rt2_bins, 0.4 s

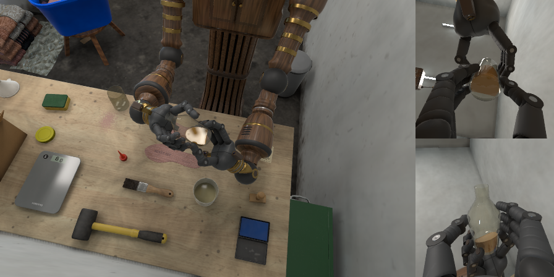R 653 -57 400, 38 74 56, 93 -27 -27, 53, tips 0 -37 145, 23 29 147, 0 33 147, -23 36 147. L 650 -26 362, -8 -69 72, 99 -11 -1, 50, tips 0 36 144, 23 -17 146, 0 -32 147, -23 -27 147. Camera 915 25 936, -42 -4 -91, -20 98 4

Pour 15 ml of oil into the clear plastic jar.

0 127 126 129 128 128 128 150 128 128 128 128 131 128 128 128 128 128 126 128 127 127 128 128 128 128 184 128 128 128 128 128 128 128 128 128 128 128 128
